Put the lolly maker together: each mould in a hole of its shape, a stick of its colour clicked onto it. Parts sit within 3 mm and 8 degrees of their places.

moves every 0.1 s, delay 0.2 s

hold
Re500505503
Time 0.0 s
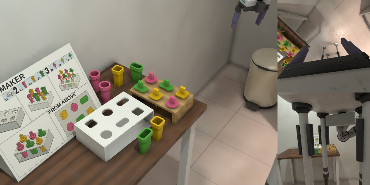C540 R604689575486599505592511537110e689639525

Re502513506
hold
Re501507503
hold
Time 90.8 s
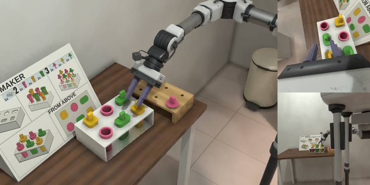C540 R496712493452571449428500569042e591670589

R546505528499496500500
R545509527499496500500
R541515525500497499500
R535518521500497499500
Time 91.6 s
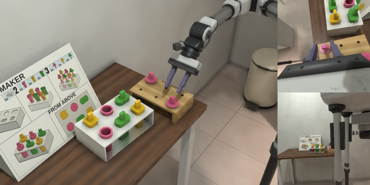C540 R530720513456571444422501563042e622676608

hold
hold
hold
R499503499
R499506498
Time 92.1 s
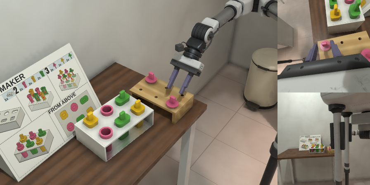C540 R530720514456571444422501563042e622676608

R498511496
R496515495
R496518494
R496517495500500500493
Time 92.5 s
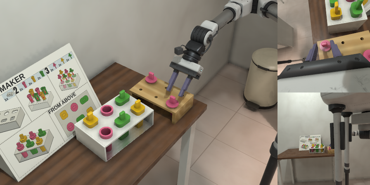C540 R529726512456571444422501563042e621679608

R497512496
R498507498
R499504499
hold
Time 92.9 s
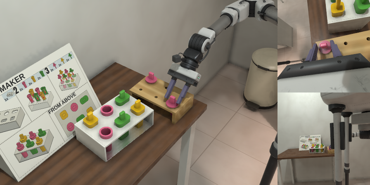C540 R528730510457571444422502563042e618682606

hold
R500500501500500500474
hold
hold
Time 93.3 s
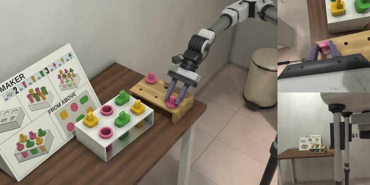C540 R528731510456571444422501563022e618682606

hold
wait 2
R500493500
R500485500
R500472499
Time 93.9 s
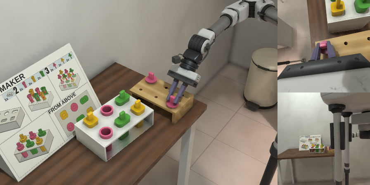C540 R528730510456571444422502563021e618681606

R499463499
R497464499500502500500
R493469498500505500500
R485472497500510500500
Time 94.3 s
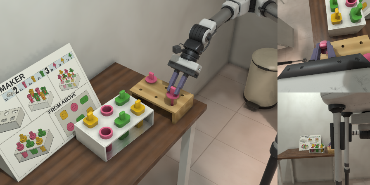C540 R527715510455571445424501565021e618674607

R478474495500516500500
R476477495500519501500
R476480496500519501500
R476484496500519500500
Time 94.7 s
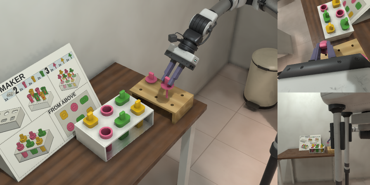C540 R518704508444571458441501581021e611663603

R476487496500519500500
R476490496500519501500
R476492496500519501500
R477495496500519500500
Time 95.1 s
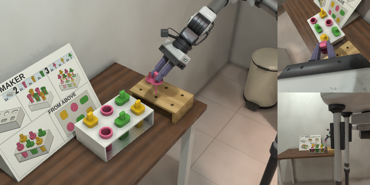C540 R509699507435571473463501593021e601656596

R477497497500519500500
R477498497500519500500
R478499497500519500500
R478500496500519500500
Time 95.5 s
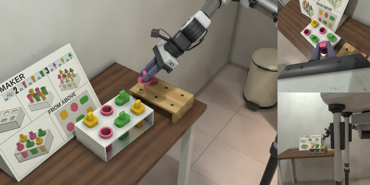C540 R497698505430571495494501600021e590653585

R478500496501519500500
R478500496501519500500
R478501496500519500500
R477503496500519500500
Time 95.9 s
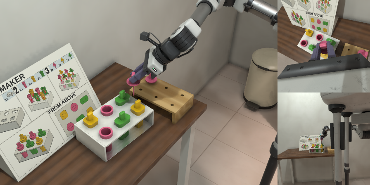C540 R489698504432572513519500598021e579651572

R477504496500519500500
R477506495501518500500
R477509495501518500500
R475512494500518500500
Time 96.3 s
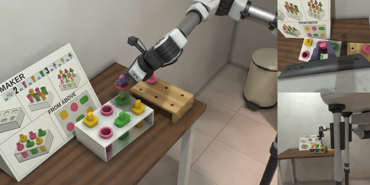C540 R478700502438572532546500589021e570653555

R475515494500518501500
R480514495500514501500
R487510497501508500500
R494505499500503500500
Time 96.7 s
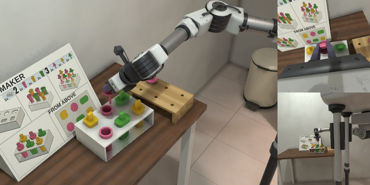C540 R469706500449572547567500574021e564659535

R498502499500501500500
hold
hold
hold
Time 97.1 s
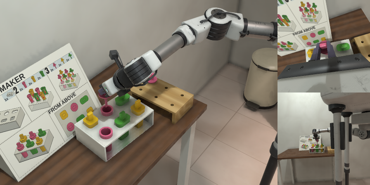C540 R467707499450572549570499572021e563661532

R501506501500500501500
R501513501
R500523501
R500529501
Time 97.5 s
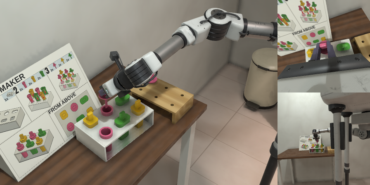C540 R467710499450571549570500572021e563662532

R500529500
R500524500
R500517500
R500512500
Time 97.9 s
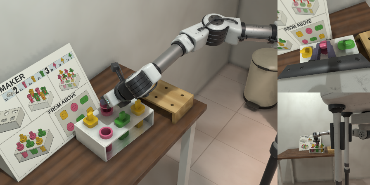C540 R467722500450571549570500572021e562668532

R500509500
R500508500
R500508500
hold
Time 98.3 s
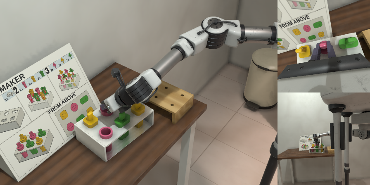C540 R467725499449570549570500572021e562670532

R500504501
R500501501
hold
hold
R500501500500501500515
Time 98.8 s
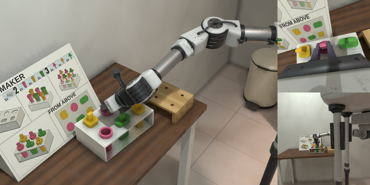C540 R467725500449571549570500572021e562670532

hold
R500501500
hold
hold
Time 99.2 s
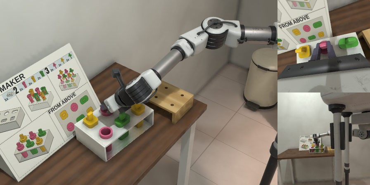C540 R467725500450571550570500571022e562670532

hold
hold
hold
R501493499
R503486498500500500496
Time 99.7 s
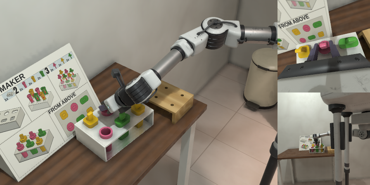C540 R467725500450571550570500571036e562670532

R504480498
R506477500
R513480509500499500500
R520485521500499500500
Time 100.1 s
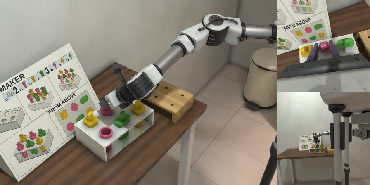C540 R469717499450571549570500571036e563665533

R527492531500499500500
R533497538500498500500e517484553
R535500541500498500500e521486554
R536501542500498500500
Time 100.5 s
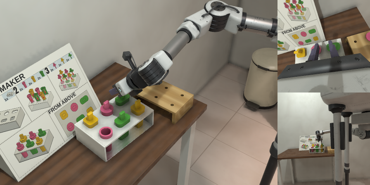C540 R480713511448570548568500573032e568659552

R536501542500498499500
R535501542500498499500
R535505541500498500500
R535510540501498500500
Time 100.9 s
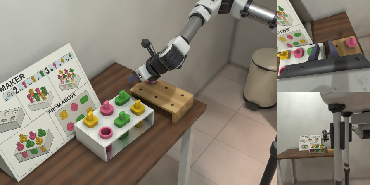C540 R496713529446570546565501576032e580655574

R532515536501498500500
R528519530
R519517521500499499500
R511511513
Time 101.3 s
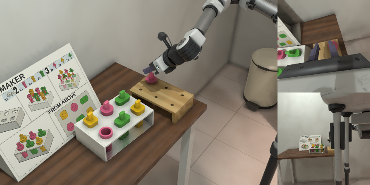C540 R510718544444570545563500577032e594655590

R505506506
hold
R500500500
hold
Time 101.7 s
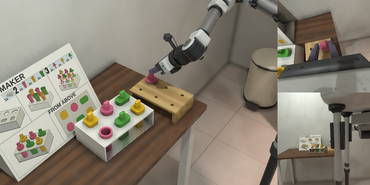C540 R513721548444570545563500578032e597657592

hold
R499502501
R498506501
R496511502500501500500
R495515503e496505498
R495517504
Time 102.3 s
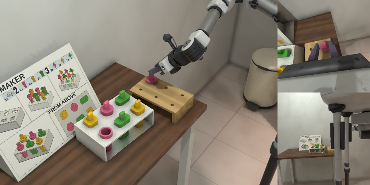C540 R512723548445570545563500578032e596658592

R495516504500500500493
R496512503
R498507502
R499503501
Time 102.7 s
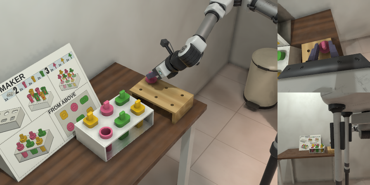C540 R510730550445570545564500577032e595661592

hold
hold
R500500500500500500475
hold
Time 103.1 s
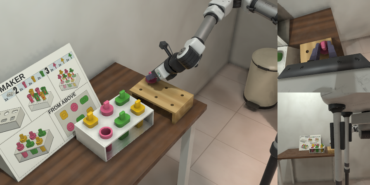C540 R509731550445570545564500577025e595662592

hold
hold
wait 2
R500494500
R500486500
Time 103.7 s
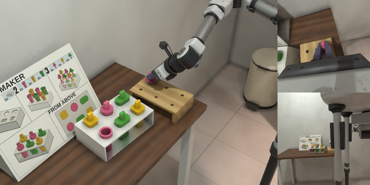C540 R509731550445570545563500577011e595662592

R500474500
R500466500
R500466498
R498471495500498500500
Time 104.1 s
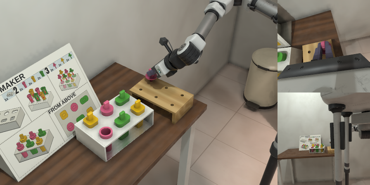C540 R509723550445570545564500577011e596656592

R492476486500494500500
R486479477500489500500e495488492
R482482469500485500500e493490491
R480484465500483500500
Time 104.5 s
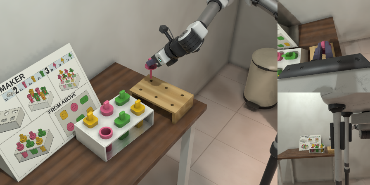C540 R506710544441570540556500583011e596651590

R480488465500482500500
R482493466499482500500
R483497468499482501500
R483499468500481501500
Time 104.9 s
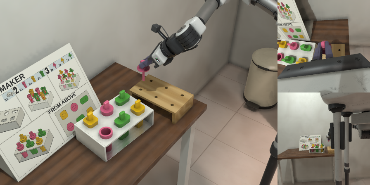C540 R498705529433571523533500594011e592650587

R483500469500482500500
R484500469499482500500
R485499470500482500500
R485499470500482501500
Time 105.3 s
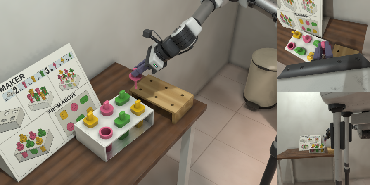C540 R490705515429570504506501600011e588653584

R485500470500482501500
R486501470500482500500
R486500470500482500500e490505489
R485499469500482500500e488505486
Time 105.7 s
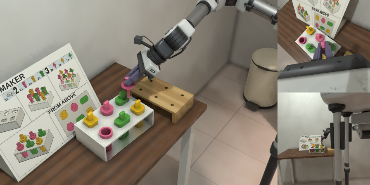C540 R485705504430570487482500598011e584656580

R485500469500482500500e487506484
R485500468500482500500e485511482
R484500466500482500500e484514479
R483500464500483500500
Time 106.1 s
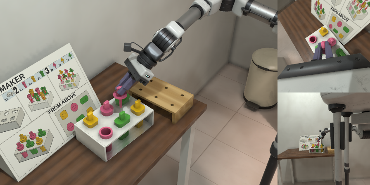C540 R478705490436570469456500590011e578659573

R483501464500484500500
R484502466500485500500
R488504474500489501500
R493506485500494501500
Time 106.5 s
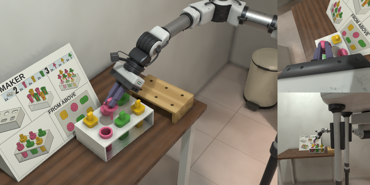C540 R471705475447571454435501576011e570666560

R496503494
R499501498500499500500
hold
hold
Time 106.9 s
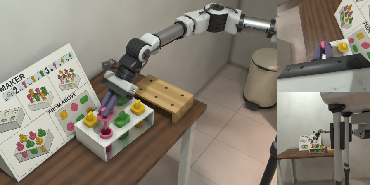C540 R468707469450570449429500570011e568668555

hold
R500505501
R500512501499500500500
R500523501
R500530500
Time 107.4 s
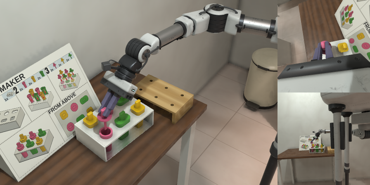C540 R468708469450570449429501570011e568670556

R500529500
R500523500
R500517500
R500512500
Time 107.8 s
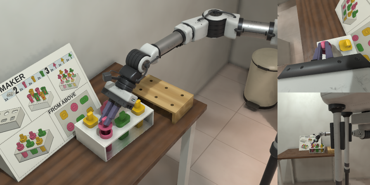C540 R468721469450570448429501570011e568676556

R500510500
R500508500
hold
hold
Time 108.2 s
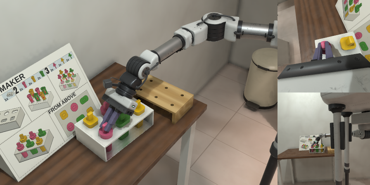C540 R468724469450569448429501570011e568678556

R500503500
R500500500
hold
R500499500
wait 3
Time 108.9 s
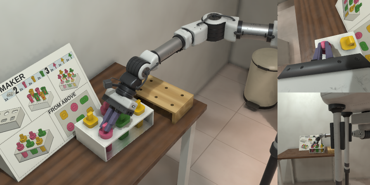C540 R468724469450570448429501570011e568677556

R500500500500500500515
hold
hold
hold
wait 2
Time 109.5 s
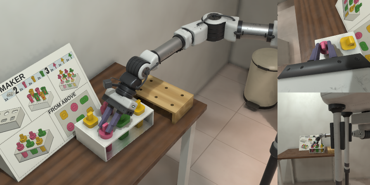C540 R468724469450570448429501570026e568677556

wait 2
R501495501
R502489502
R503479504
R505471506500500500540
R509464509500500500540
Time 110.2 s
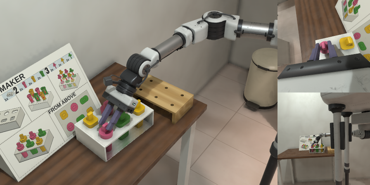C540 R469718470450570448429501570026e568675557

R512461512500500500540
R513463513500500500540
R511469511500500500540
R508479508500500500534
